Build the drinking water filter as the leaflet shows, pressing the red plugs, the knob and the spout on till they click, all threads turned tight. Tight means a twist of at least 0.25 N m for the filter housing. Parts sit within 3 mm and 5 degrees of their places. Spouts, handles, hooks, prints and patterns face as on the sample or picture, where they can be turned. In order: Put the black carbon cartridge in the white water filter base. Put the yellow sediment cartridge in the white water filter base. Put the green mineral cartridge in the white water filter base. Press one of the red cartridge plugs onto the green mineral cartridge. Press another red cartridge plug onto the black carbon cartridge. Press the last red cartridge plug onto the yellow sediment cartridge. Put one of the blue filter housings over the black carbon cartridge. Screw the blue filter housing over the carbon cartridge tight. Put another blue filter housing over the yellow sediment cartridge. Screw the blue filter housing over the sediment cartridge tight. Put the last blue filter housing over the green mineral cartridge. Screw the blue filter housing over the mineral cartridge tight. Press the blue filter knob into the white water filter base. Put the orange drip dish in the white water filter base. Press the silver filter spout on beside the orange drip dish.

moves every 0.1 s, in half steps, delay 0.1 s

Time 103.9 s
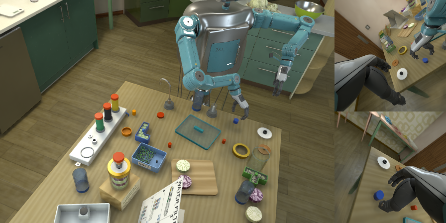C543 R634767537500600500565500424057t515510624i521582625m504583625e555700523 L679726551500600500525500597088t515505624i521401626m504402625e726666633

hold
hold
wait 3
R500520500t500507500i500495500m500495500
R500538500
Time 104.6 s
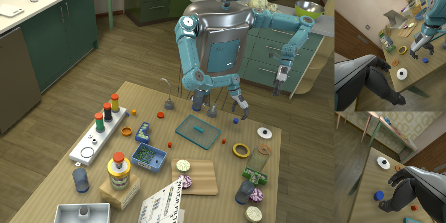C543 R634768536500600500565500424056t515511624i521582625m504582625e554701523 L679726551500600500525500597088t515505624i521401626m504402625e726666633

R500546500i500495500m500495500
R502544501t500504500i500495500m500495500e509516512
R502536501t500504500i500495500m500495500
R500526500i500495500m500495500
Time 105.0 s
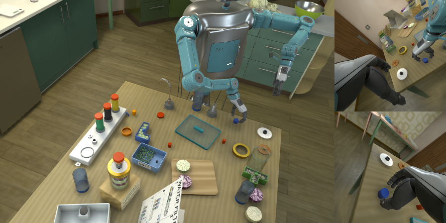C543 R634777537500600500565500424042t515518624i521575625m504575625e555704525 L679726551500600500525500597088t515505624i521401626m504402625e726667633

R498516499t500503500i500495500m500496500
Rt500503500i500495500m500496500
Rt500503500i500495500m500496500
Rt500503500i500495500m500496500
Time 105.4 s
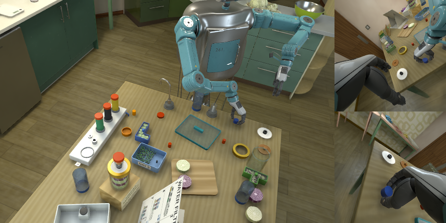C543 R634780536500600500565500424033t515522624i521569625m504570625e555705526 L679726551500600500525500597088t515505624i521401626m504402625e726666633

Rt500504500i500495500m500496500
Ri500495500m500496500
Rt500499500i500499500m500496500
Rm500496500
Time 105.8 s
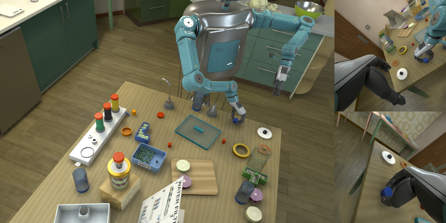C543 R634780536500600500565500424026t515524624i521564626m504565625e555705526 L679726551500600500525500597088t515505624i521401626m504402625e726666633

Rm500495500
Rm500495500
R500494500t501508499i500495499m500499499
R500468500t501514498i500492498m500499499
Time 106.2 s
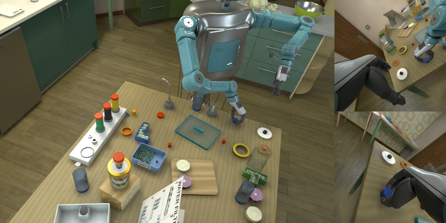C543 R634780536500600500565500424026t515522624i521564626m504561626e555705526 L679726551500600500525500597088t515505624i521401626m504402625e726667633

R500436500t501515497i500491497m500498498
R502410501t501516496i499490497m501496498e500456474
R502398501t501517495i499489496m501495497e504446472
R501402498t501519495i499488496m500494498
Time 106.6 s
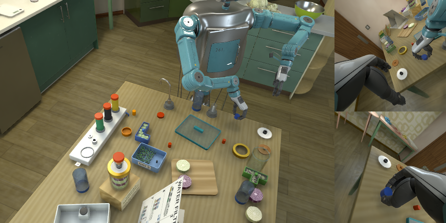C543 R634765537501600500565499424022t515525624i521563625m504562625e554697521 L679726551500600500525500597088t515505624i521401626m504402625e726666633

R500420500t501521494i499486495m500493497
R500454500t501522494i499485495
R500484500t501519495i499487496m501494498
Rt501515496i500490497m501495498
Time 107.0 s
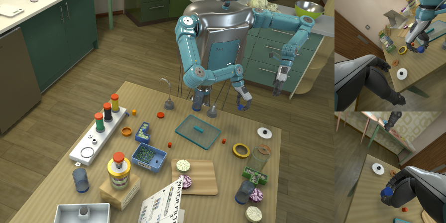C543 R634751536500600500565500424022t515525624i521562625m504562625e554692519 L679726551500600500525500597088t515505624i521401626m504402625e726666633

hold
Rm500495498
B500501496
B502502488
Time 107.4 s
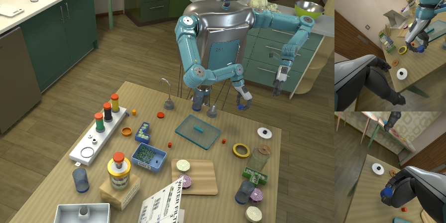C543 R634751536500600500565500424022t515525624i522563625m504562625e554692519 L679726551500600500525500597088t515505624i521401626m504402625e726666633

B503504479
B504506470
B505507462
B507508455
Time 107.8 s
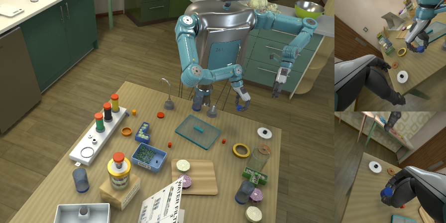C543 R630751533500600500559500419022t515525624i522563625m504562625e548692522 L675726544500600500532500595088t515505624i521401626m504402625e730666620

B508510448
B508511442
B509512436
B510512431
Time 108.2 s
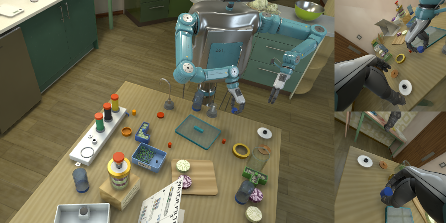C543 R620751527500600500544500410022t515525624i522563625m504562625e537692530 L667726530500600500548500588088t515505624i521401626m504402625e733666594

B511513427
B511514424
B511514422
B512514421
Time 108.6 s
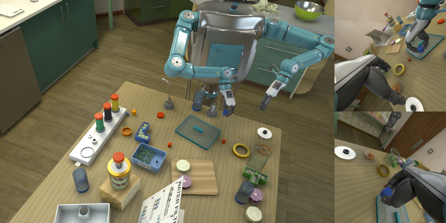C543 R605751520500600500523500403022t515525624i522563625m504562625e525692543 L651726513500600500567500575088t515505624i521401626m504402625e731666560

B512515420
R500500497502500501500 B512515420
B511514422
B511513425
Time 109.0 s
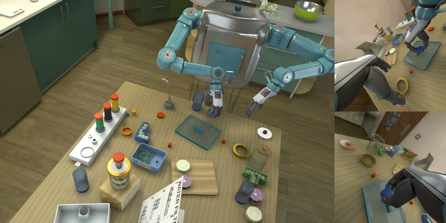C543 R588751518500600500498500400022t515525624i522563625m504562625e516692559 L631726499500600500583500556088t515505624i521401626m504402625e719666525

R499500502t502515496 B511513429
B510512433
B509511437
B508511443
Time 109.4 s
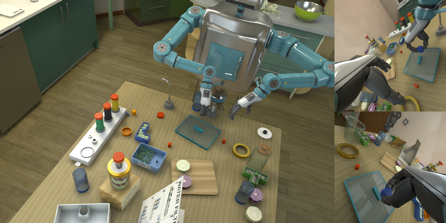C543 R572751519500600500476500403022t515525624i522563625m504562625e511692575 L610726491500600500593500536088t515505624i521401626m504402625e703666498

B507510450
B506508457
B505506465
B504505473
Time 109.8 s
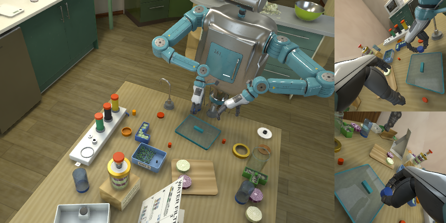C543 R562751522500600500462500408022t515525624i522563625m504562625e510692585 L596726489500600500598500522088t515505624i521401626m504402625e690666483

B502503481
B501502490
hold
hold
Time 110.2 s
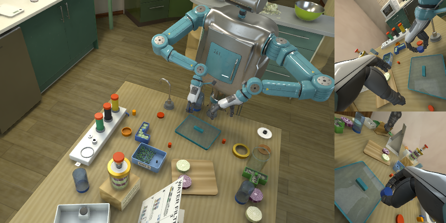C543 R559751523500600500457500410022t515525624i522563625m504562625e510692588 L591726489500600500598500517088t515505624i521401626m504402625e686666479

L510504467500492500500
L520510432500484500500
L527512407500478500500
L530514396500476500500
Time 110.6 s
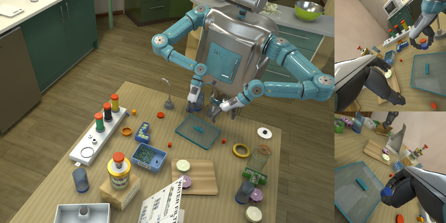C543 R559751523500600500458500409022t515525624i522563625m504562625e510692588 L594728479500600500597500525088t515505624i521401626m504402625e690666481

L532514393500476500500
L532514393500474500500
L531514395498474499500
L531514395498474499500
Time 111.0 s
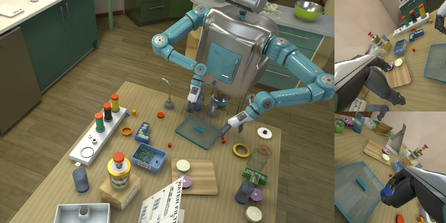C543 R559751523500600500458500409022t515525624i522563625m504562625e510692588 L601731457500600501591500542088t515505624i521401626m504402625e692667482

L531514392499476502500e491498495
L531514392499474502500e483498492
L531516395498472499500
L531520398498472499500
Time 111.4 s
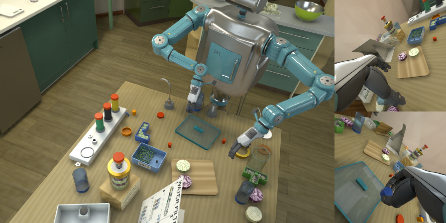C543 R559751523500600500458500409022t515525624i522563625m504562625e510692588 L607734434500600501581500559088t515505624i521401626m504402625e688667480

L529522401498472499500
L527526407498470499500
L522534426498476499500
L515540448499486502500
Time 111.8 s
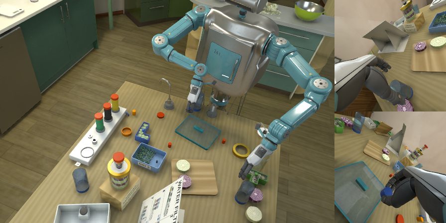C543 R559751523500600500458500409022t515525624i522563625m504562625e510692588 L614739413500600501567499574088t515505624i521401626m504402625e680671477

L507528475499494502500
L502510491
hold
hold
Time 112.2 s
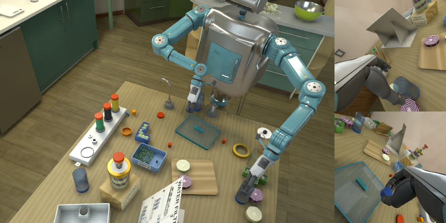C543 R559751523500600500458500409022t515525624i522563625m504562625e510692588 L615743408500600500564500577088t515505624i521401626m504402625e677673477

hold
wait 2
L498500499
hold
hold
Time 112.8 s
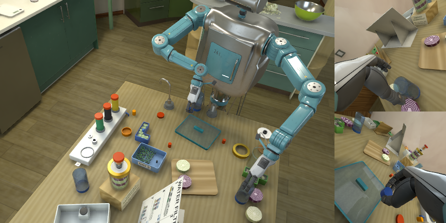C543 R559751523500600500458500409022t515525624i522563625m504562625e510692588 L615743408500600500564500577088t515505624i521401626m504402625e677673477

hold
L503520502t500495500i500504500m500505500
L506538502
L504548501500500497500t500495500i500503500m500505500
L503544500t500496500i500503500m500505500
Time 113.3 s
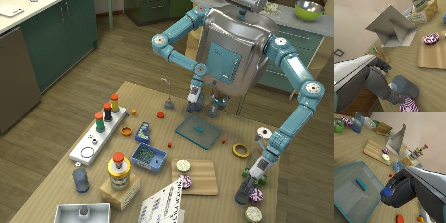C543 R559751523500600500458500409022t515525624i522563625m504562625e510692588 L616748409500600500564500577079t515500624i521405626m504406625e676676477

L502536501500500500500t500495500i500503500m500505500e485510496
L502528501i500503500m500505500e490506500
L500514500t500496500i500503500m500505500
L500506500t500496500i500503500m500505500
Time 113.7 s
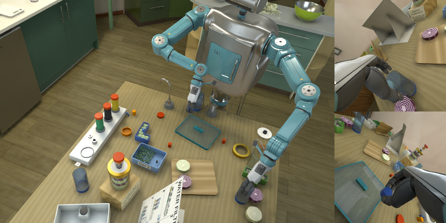C543 R559751523500600500458500409022t515525624i522563625m504562625e510692588 L616756409500600500564500577070t515495624i521409626m504412625e674678477

Lt500496500i500503500m500505500
Lt500496500i500503500m500505500
Lt500496500i500503500m500505500
Lt500496500i500504500m500505500
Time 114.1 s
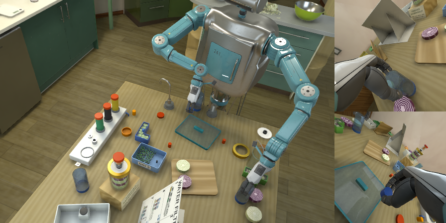C543 R559751523500600500458500409022t515525624i522563625m504562625e510692588 L616756409500600500564500577060t515491624i521412626m504418626e674678477

Lt500496500m500505500
Lt500501500i500504500m500500499
Li500504500
Li500504500m500499500
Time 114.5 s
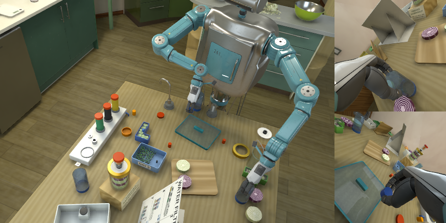C543 R559751523500600500458500409022t515525624i522563625m504562625e510692588 L616756409500600500564500577057t515490625i521417626m504420625e674678477

Li500504500
Li500505500
Lt500495500i500503500m500502500
Lt501484499i500508499m500505499
R500496500 L500496500t501474496i499514497m500508498
